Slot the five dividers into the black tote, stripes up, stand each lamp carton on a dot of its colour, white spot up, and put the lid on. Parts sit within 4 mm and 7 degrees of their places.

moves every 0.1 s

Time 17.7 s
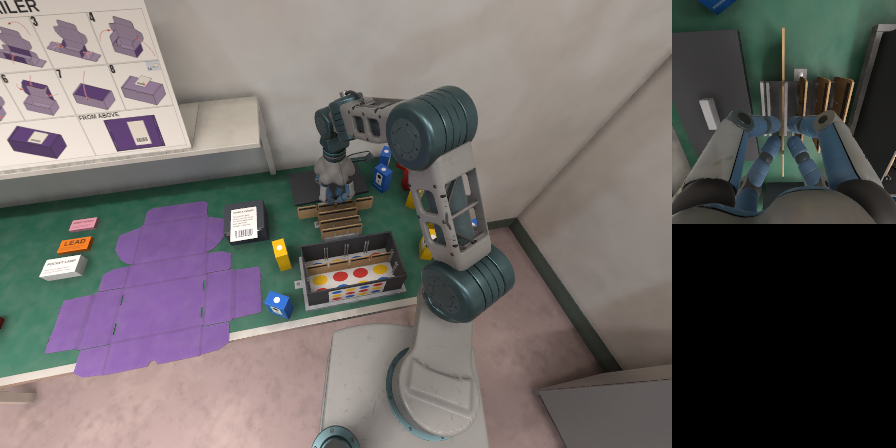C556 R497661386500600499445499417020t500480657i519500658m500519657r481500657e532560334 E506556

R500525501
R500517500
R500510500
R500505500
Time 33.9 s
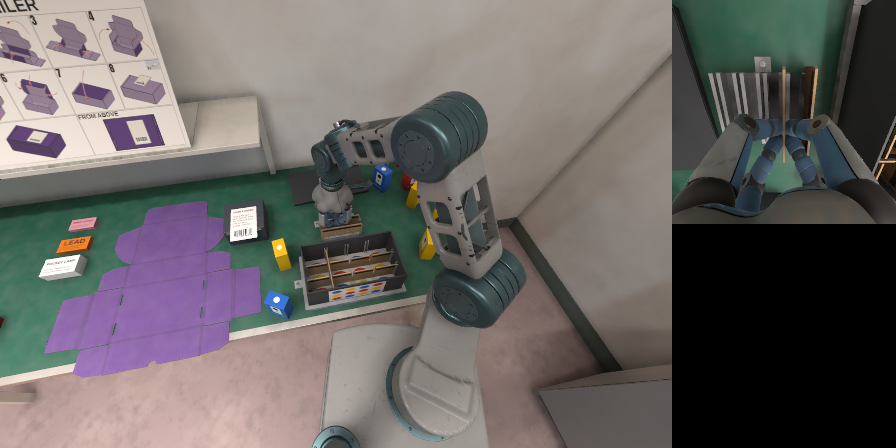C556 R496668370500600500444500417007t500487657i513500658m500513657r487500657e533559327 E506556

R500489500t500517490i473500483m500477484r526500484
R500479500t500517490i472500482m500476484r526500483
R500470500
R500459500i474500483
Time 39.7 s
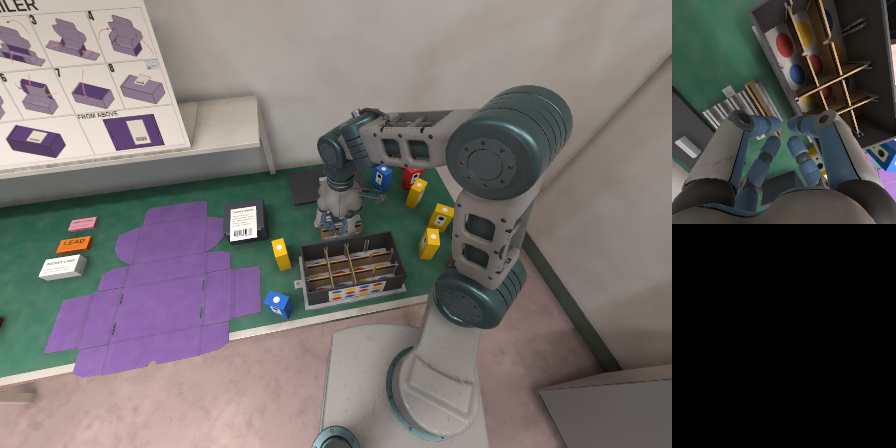C556 R499651355499600499416499446021t500480658i520500657m500520657r480500658e544548312 E506556

R493515517501471499500
R494521514501475500500
R496526511501481500500
R498526505500489500500
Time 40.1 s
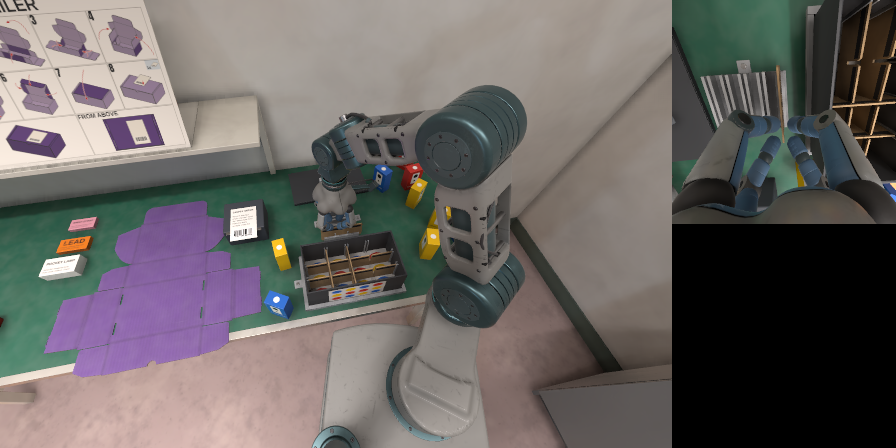C556 R497660362500600500441500419021t500480658i520500657m500520657r480500658e537553319 E506556

R499523502
R500516500501499500500
R500510500
R500505499
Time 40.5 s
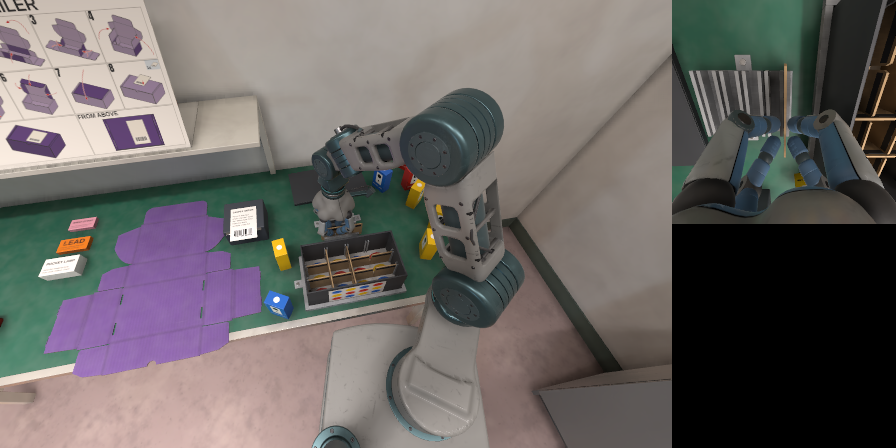C556 R496667362500600500445500417021t500480658i520500657m500520657r480500658e534555322 E506556

hold
R501500500
hold
Rt500505500i495500500m500496500r506500500
R501502500
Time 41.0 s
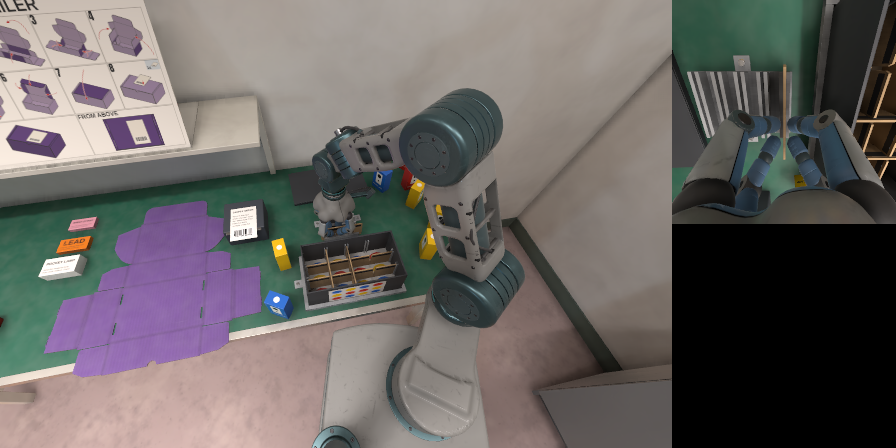C556 R497667362500600500445500417019t500481658i519500657m500519657r481500658e534555322 E506556

R502503499t500506500i495500500m500495500r506500500
R502502499t500506500i495500500m500495500r506500500
R501501500t500505500i495500500m500495500r506500500
Rt500501499i499500499m500499499r502500498
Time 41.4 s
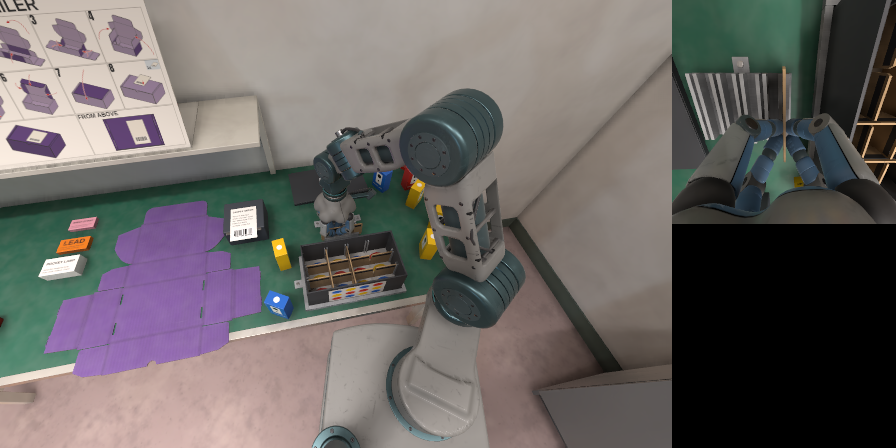C556 R497668362500600500445500417009t500487658i514500658m500515658r487500659e534555323 E506556

Rt500507495i489500494m500490494r512500493
R500500500t500514491i480500487m500480487r521500486
R500495500t500518489i474500483m500474483r527500482
R500489500t500516490m500476485
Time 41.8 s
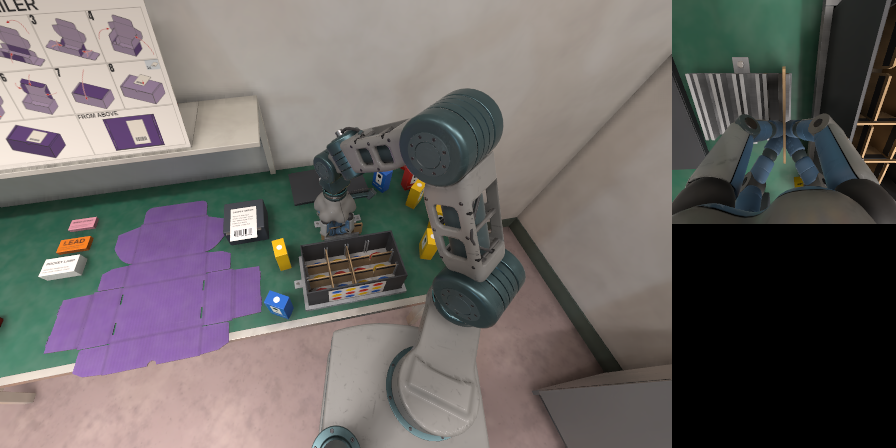C556 R497668362500600500444500417004t500489656i512500656m500512656r489500657e535555322 E506556

R500480500t500516491
R500470500
R500459500
R501452499499504500500
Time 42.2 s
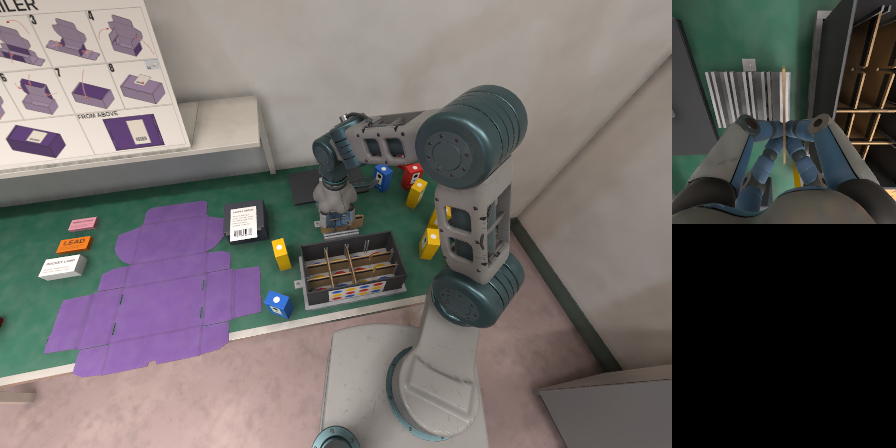C556 R497655362500600500445500417004t500489656i512500656m500512656r489500657e539551317 E506556

R504455496499515500500
R508463493500526500500
R512473489500532500500
R515481486499534500500
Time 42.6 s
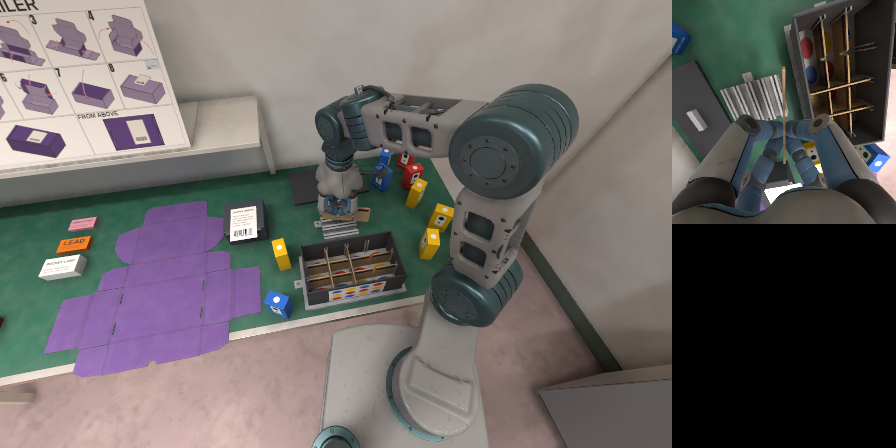C556 R500639359500600501421500439004t500489656i512500656m500512656r489500657e546547310 E506556

R517488485499534500500
R519492484499533500500
R520496482499533500500
R520498482499533500500
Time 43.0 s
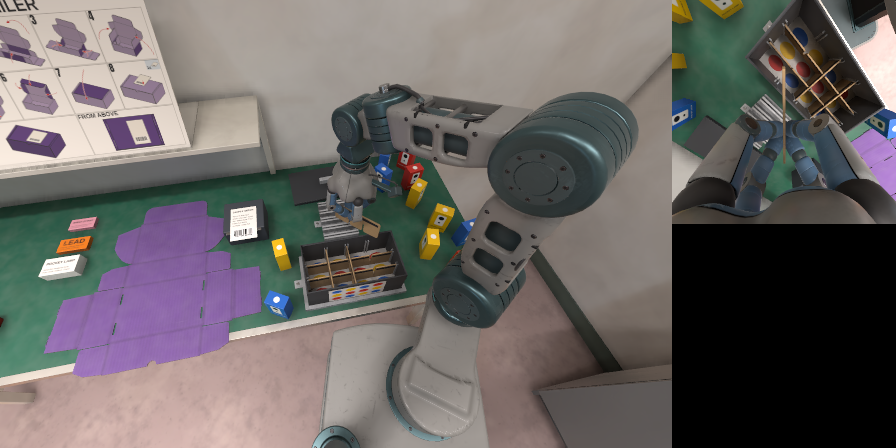C556 R508635352499600500401499484004t500489656i512500656m500512656r489500657e554545302 E506556

R519500482499534499500e520498486
R519501482499533499500
R519503483500530500500
R517505485500527500500
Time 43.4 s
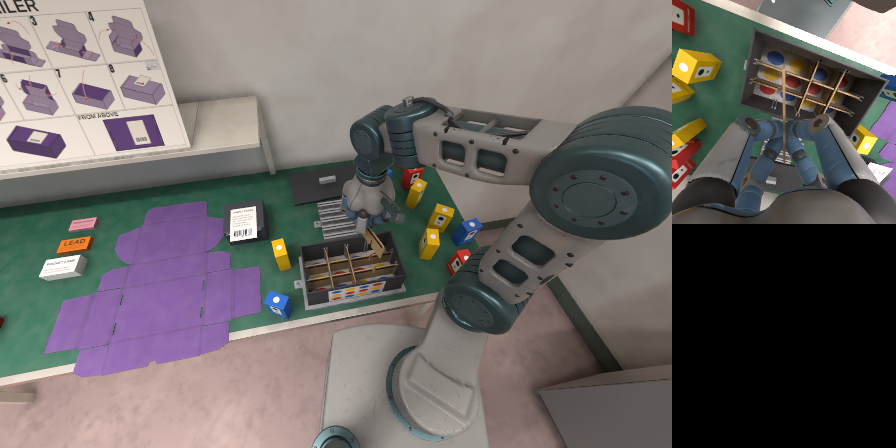C556 R516636345500600501405500531004t500489656i512500656m500512656r489500657e562544295 E506556

R515508486499522500500
R514511487499516500500
R510511492500510500500
R505509496
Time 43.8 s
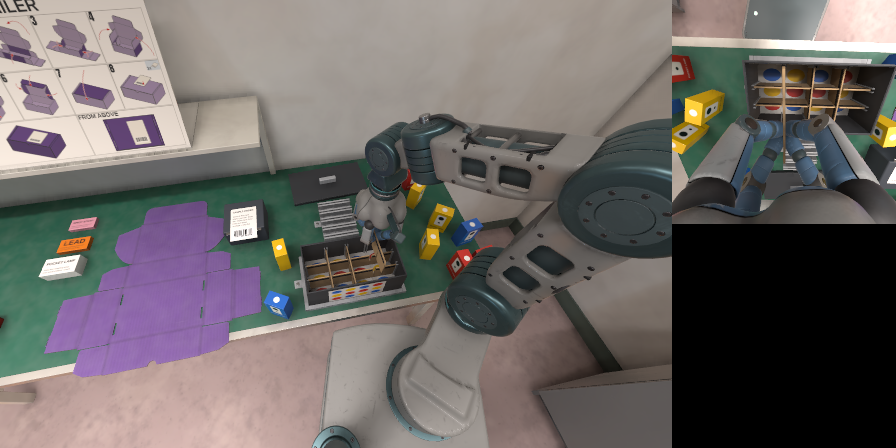C556 R522640340500600500416500554004t500489656i512500656m500512656r489500657e566544292 E506556

R501505499500501500500
R500502500
hold
R500500500
R500501500
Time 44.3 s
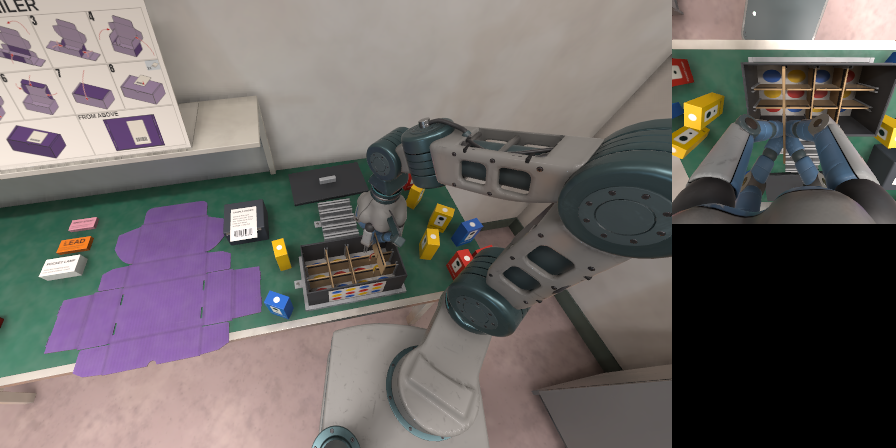C556 R522642339500600500417500555004t500489656i512500656m500512656r489500657e566544292 E506556

R500504500499501500500
R500508500
R500514500
R500519500
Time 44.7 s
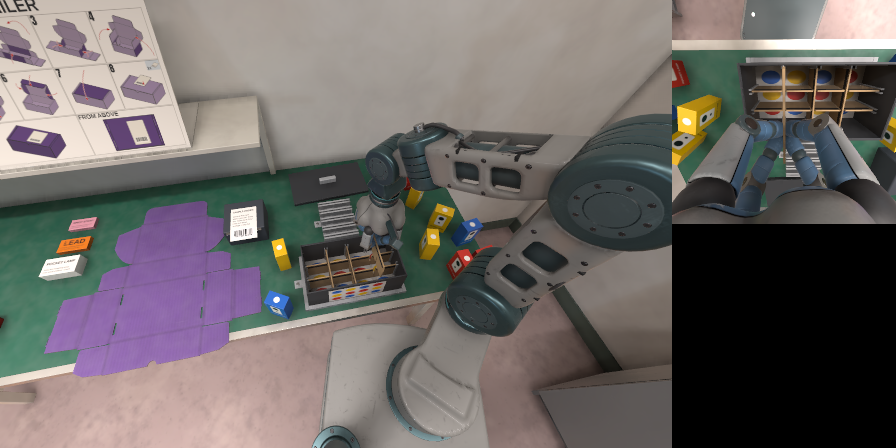C556 R522646339500600499417500556004t500489656i512500656m500512656r489500657e565544293 E506556

R500523500
R500525500
R501527500
R500528500
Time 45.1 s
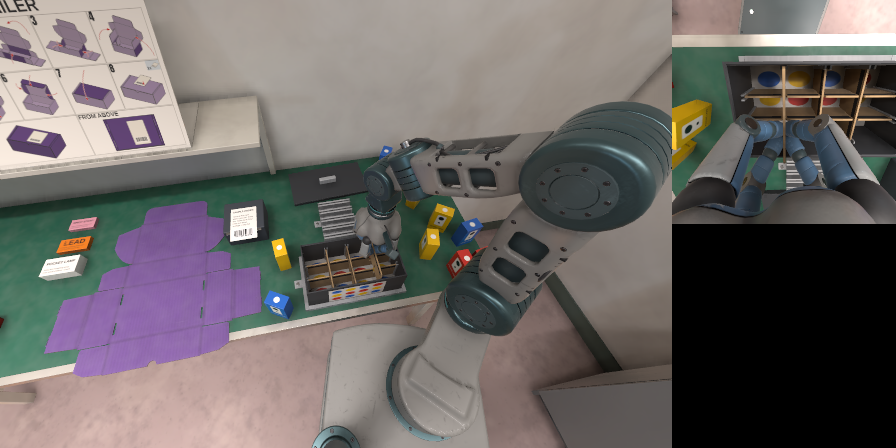C556 R522657339500600499417501556004t500489656i512500656m500512656r489500657e560545299 E506556

R500525500e490506514
R500519500e494507511
R501510499
hold
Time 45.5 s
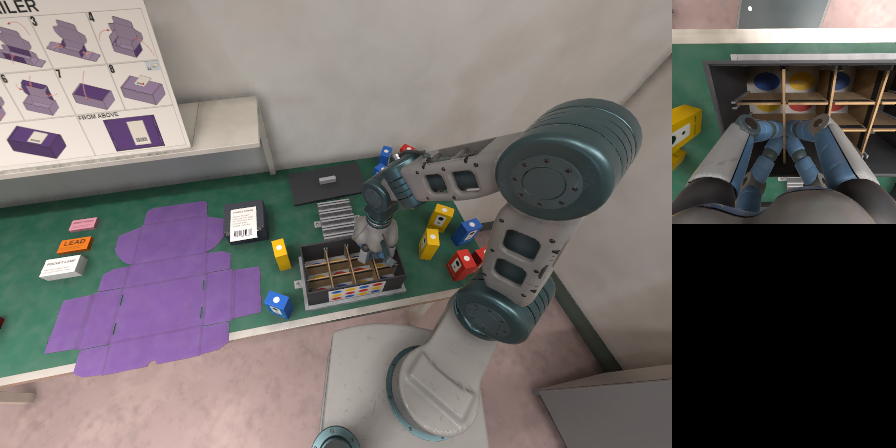C556 R522664339500600499417501556004t500489656i512500656m500512656r489500657e556547304 E506556

hold
hold
Rt500512493i481499488m500483490r520499488
Rt500504498i493500497m500494497r507500497
R500499500t500499500i501500500m500501500r499500500
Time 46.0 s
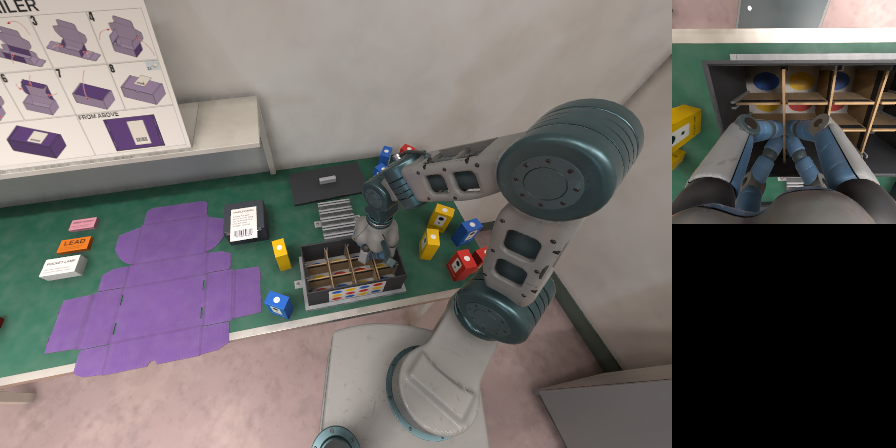C556 R522664339500600500417500556006t500488657i513500657m500513656r488500657e557547303 E506556

R500497500t500497500i503500500m500503500r497500500
R500490500t500495499i505500499m500505499r495500499
R501481501t500496500
R504467506t500498500
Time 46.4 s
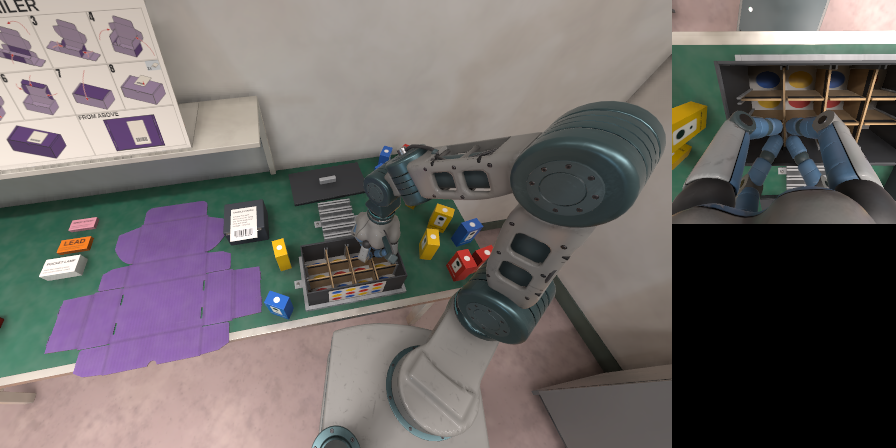C556 R523658340500600500417500556015t500483656i517500656m500518656r484500657e559546301 E506556

R509459512t500498501i501500501m500500501r497500501
R517467524500501500500i501500501m500501501
R523482533t500498501i501500501
R523493534m500501501r498500500
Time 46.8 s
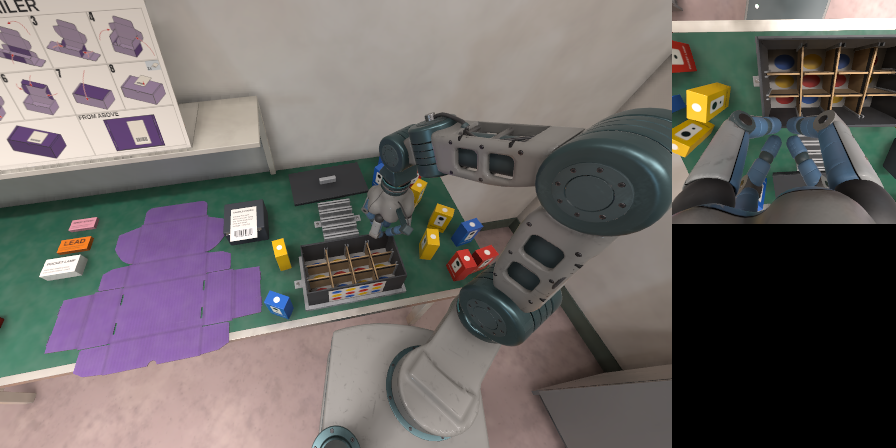C556 R530647350499600500418500557018t500482657i518500657m500518656r482500658e564545297 E506556

R519498527500501499500t500499500
R513499518i501500500m500501501r499500500
R509500511
R504500506
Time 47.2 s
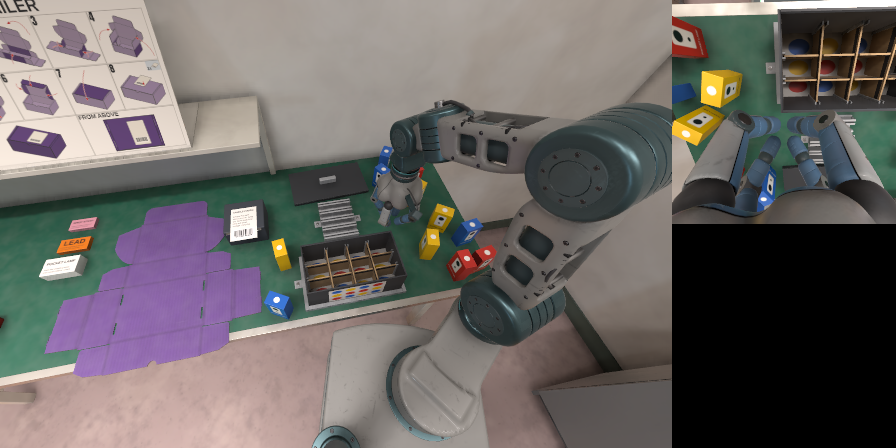C556 R535646357500600500418500557020t500481657i519500657m500520657r480500657e564546301 E507556

R501500502
R500500500
hold
Rt500499500i501500501r499500500
Rt500489504i514500505m500511504r485500505
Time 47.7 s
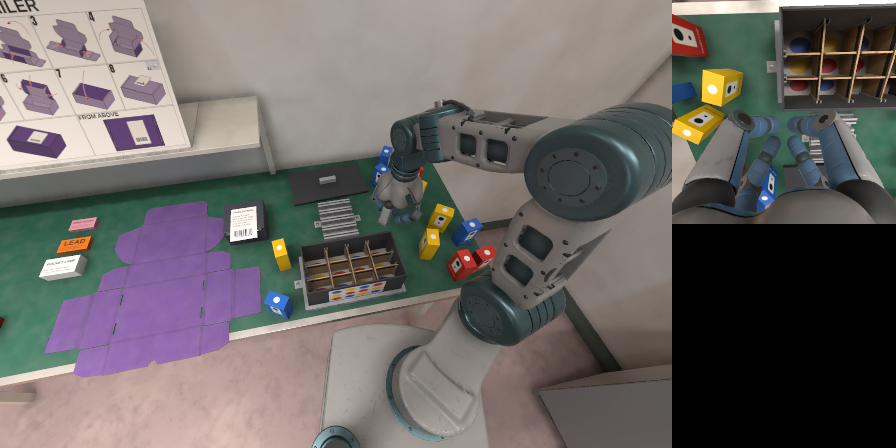C556 R535646358500600500418500557020t500481657i520500657m500520658r480500657e564546302 E506556

Rt500465507i543500507m500534507r453500507
Rt500447504i582500494m500558503r416500492
Rt500448498i579500484m500561496r417500480
Rt500461493i555500480m500543493r447500479
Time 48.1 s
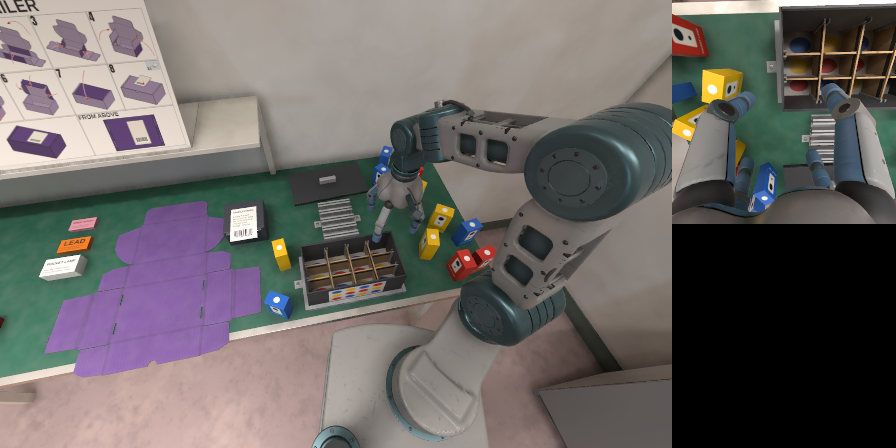C556 R535646358500600500418500557124t500428663i591500659m500571663r405500657e564546302 E506556

Rt500478494i526500485r477500486
Rt500490497i514500490r488500490
Ri511500491r491500492
R501500501t500506500m500495500
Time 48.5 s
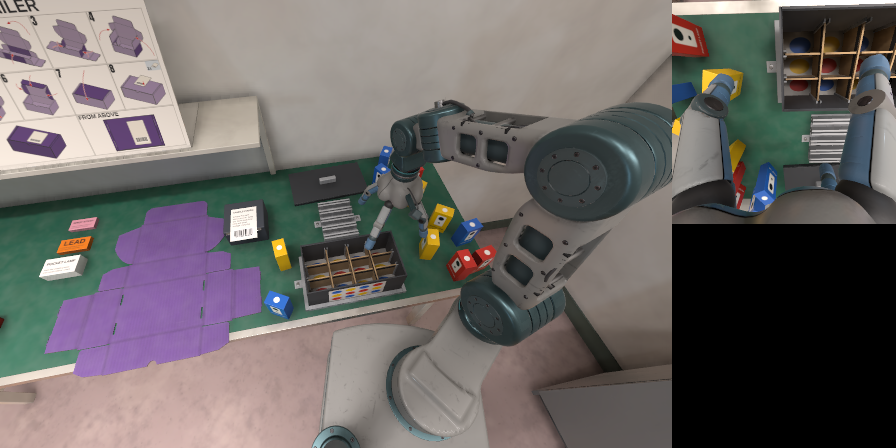C556 R535646358500600500418500557161t500406657i620500642m500593658r379500640e564546302 E506556

R504500506t500512500m500489500
R509500513t500511500m500489500
R518500525500501500500t500511499m500490499
R526500536t500511499m500490499
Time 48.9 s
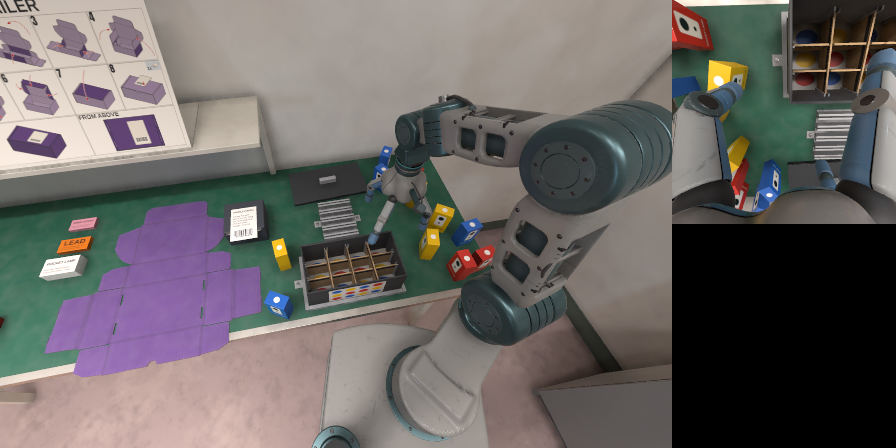C556 R539646364500600500418500558141t500420658i624500638m500581658r376500638e564547305 E506556

R531501544500502500500t500511500m500489500
R533502546t500513500m500488500
R532504546501502500500t500513500m500488500
R531506544t500512500m500489500
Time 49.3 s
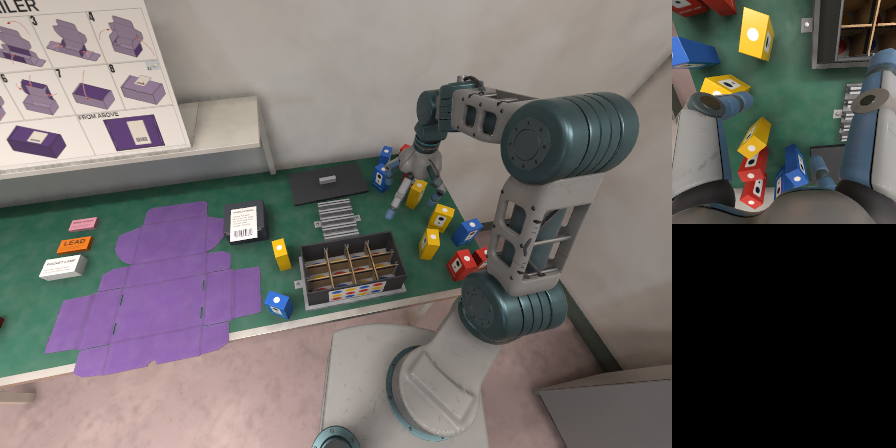C556 R553647382500600499420500560111t500437657i624500638m500567658r376500638e565552318 E506556

R527509538t500512500m500489500
R522511532501501500500t500512500m500488500
R515513524t500512500m500488500
R510514516t500512500m500488500
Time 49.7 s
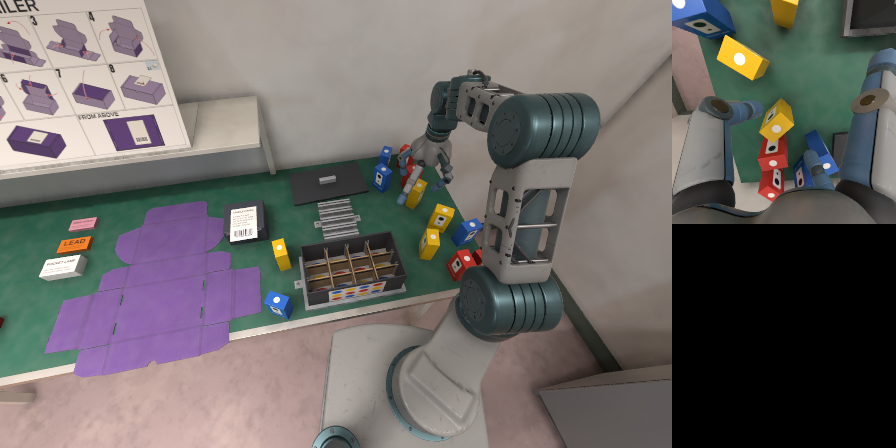C556 R562652396499600499421500561082t500452657i624500638m500553658r376500638e567558330 E506556

R505512508t500510500m500488500
R502509503t500505500m500488500
Rt500502500m500496499r500500501
Rt500509498i498500502m500488497r501500502
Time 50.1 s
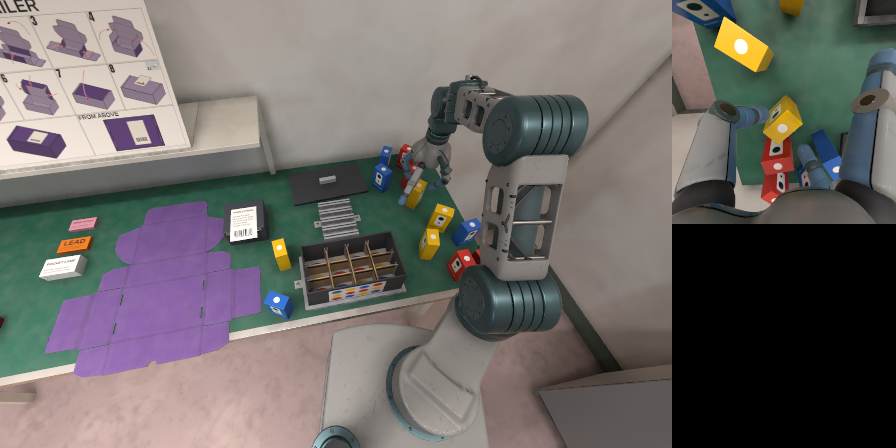C556 R564656398500600500421500561061t500461657i624500638m500540658r376500638e567561333 E506556

Rt500503500i500500499m500495499r500500501
Rt500507498i498500502m500487497r504500504
R500502500t500503501i501500499m500498501r500500499
R500512500t500510501m500492502
